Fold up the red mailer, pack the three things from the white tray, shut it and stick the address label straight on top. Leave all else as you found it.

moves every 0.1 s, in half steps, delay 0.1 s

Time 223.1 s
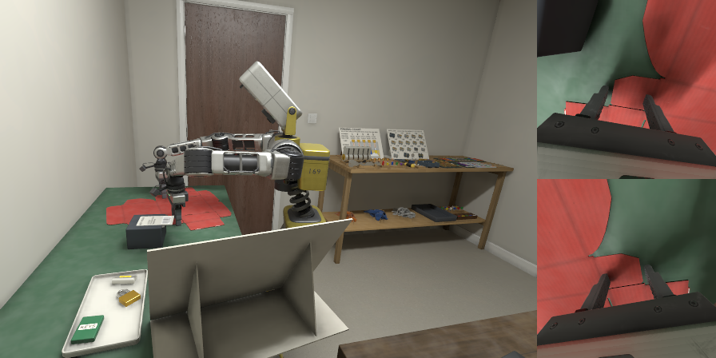C516 R378629590503600495452506588061e445561611 L416629522498600504452495587062e453552461

R508502502498504500500 L496502504504504502500
R518502507500508498500e506486532 L494502502502510502500
R531502518500516498500e511476555 L492502502502516502500
R543502523500522500500e518474573 L490502501502522500500
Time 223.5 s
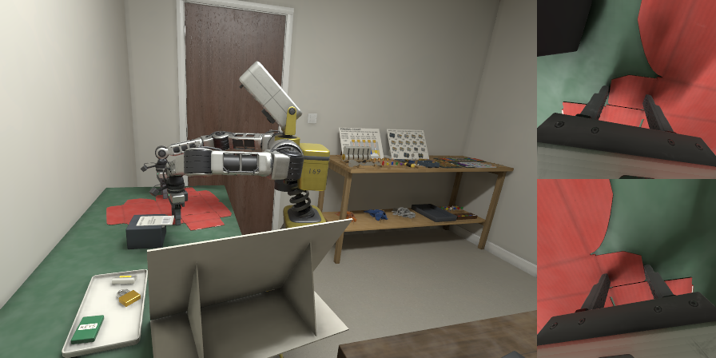C516 R380629590503600495455506589061e446559615 L415629522497600505454494589061e453552462

R553502525498524500500e525474578 L488502501502526500500e500502502
R557502525498526498500 L490504503502526500500e498504506
R559502524500526498500 L488504505502526502500
R551502521500522498500 L488504505502524502500
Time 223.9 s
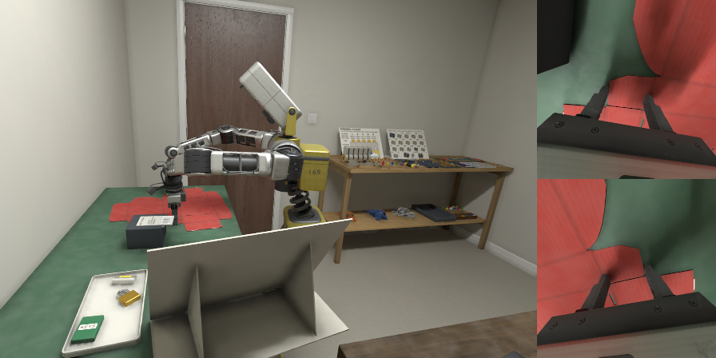C516 R391629596501600494472506596061e451553631 L414629523499600506470494595061e452553463

R539502514498516498500 L492504506502520502500
R525502510498512498500 L494504504502514502500
R512502509 L496504500
R501502510 L498504494
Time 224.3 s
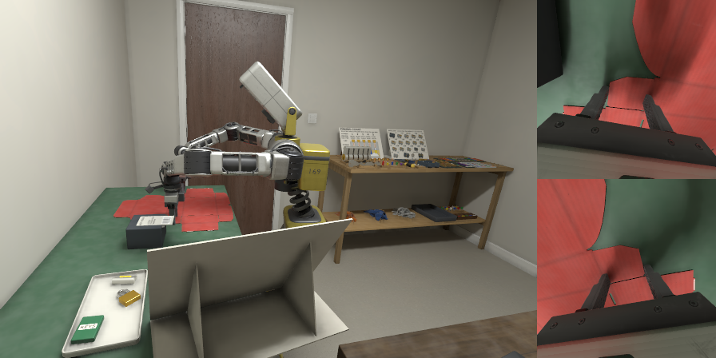C516 R400629599500600493485507599061e457550640 L412629524499600506483494598061e452553464

hold
hold
hold
R486502497500494500500 L504504494500494500500
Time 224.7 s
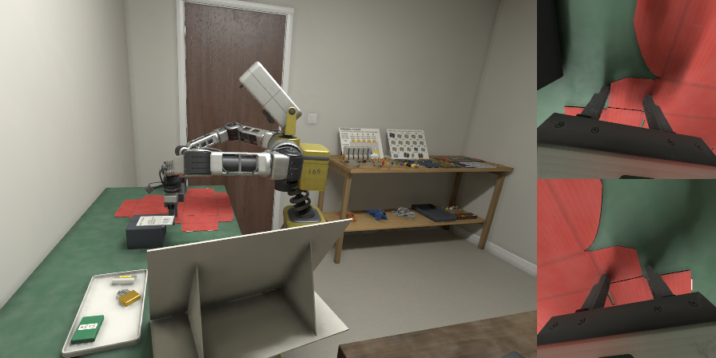C516 R401629600501600493485507599060e457551641 L412629524499600507484493599060e452553463

R474502492500488500500 L508504494500488500500
R481504487500490500500 L508504502
R493504486 L504504508
L501504510500498498500
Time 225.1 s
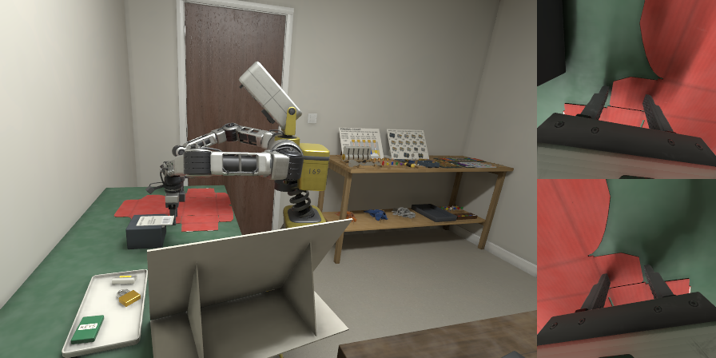C516 R398629599502600494480506598061e455552638 L413629523498600506479493598061e452553462

R499500490
R500494492 L502494506
R500484494 L502484508
R500472492 L499472510
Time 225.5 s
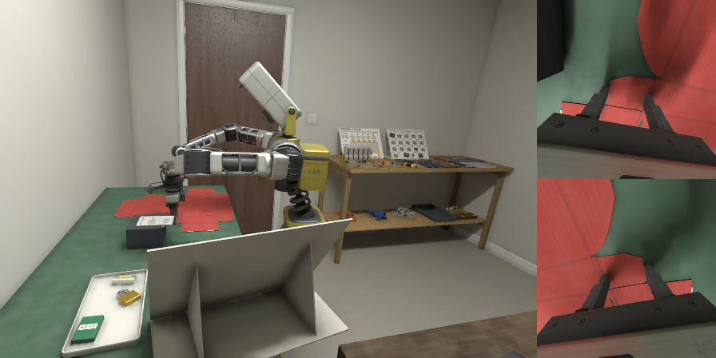C516 R398629598502600494480506598061e455551637 L413629524499600506478494597061e452553463

R503464486 L497464516
R505462478 L495460524e497478514
R506462468 L494460530e495476522
R508466458 L492464540
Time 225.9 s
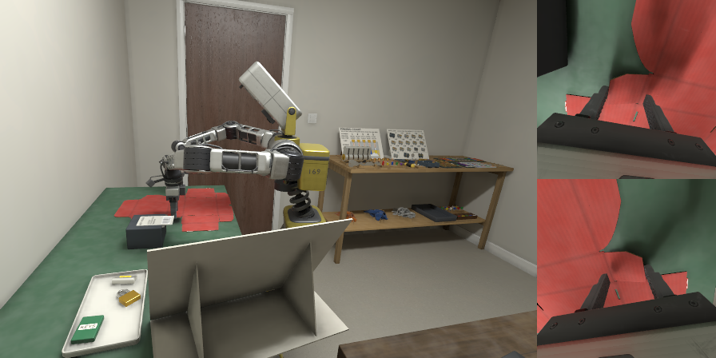C516 R398622597502600495480505598062e455548638 L413622526499600505478495597062e452550465

R509472452494498500488 L491472548506502500488
R509482446484498497500e496492492 L489480553516502503500
R512494441472498494480 L489490555526502506472
R509514448468500492500 L489514553532502506500
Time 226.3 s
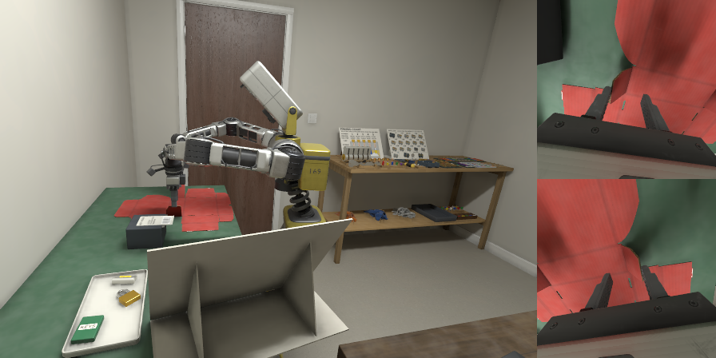C516 R400613589501600492480508598051e455544636 L411613533498600508478492597052e451546470

R506530458467500490490 L491532546534500506490
R504544466466500492500 L492546536534500506500
R504552472470500494500 L494554528530500504500
R504544468478500497500 L492544530522500505500
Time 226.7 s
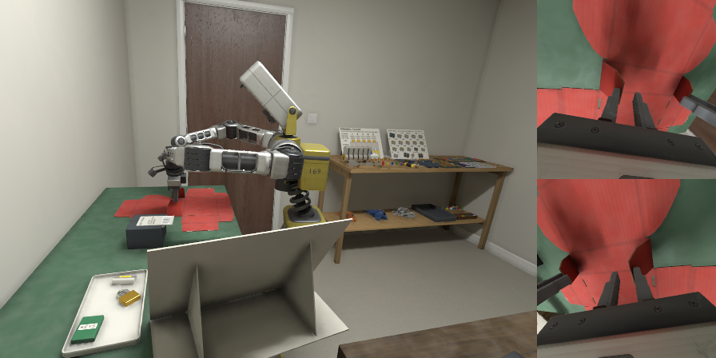C516 R402616579507595469481532593025e455550638 L409616544493595531479468593025e451553466

R506536472488500499500 L496536526510500503500
R505534480 L497534520504502500500
R503528488 L497528512e497510512
R500514494 L500514504
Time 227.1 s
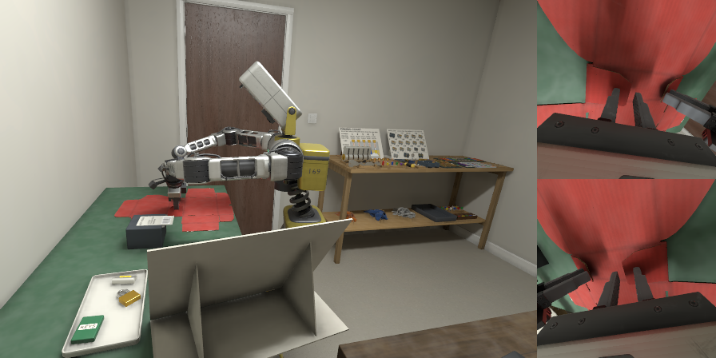C516 R403625573509591459481542589026e455557637 L408625549492591541481459589025e451560467

L500510502
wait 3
R500508498
hold
R500500500500500500504 L500502500500500500505
R499462510504500500500 L505464490496500498500
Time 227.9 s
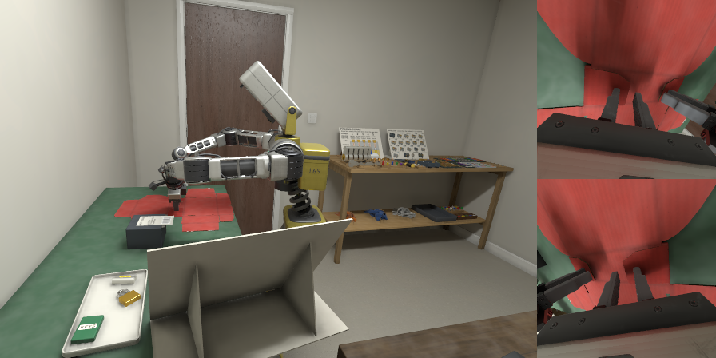C516 R403625573508591459481542589026e454557637 L408626549491591541481458589025e451560468

R502422528510500501509e511446515 L514424475490498497509
R519412547516498503500 L536412464484500497500
R538432568522500503509 L563430454478500495509e516432471
R551454579524500505500 L579452451476500495500
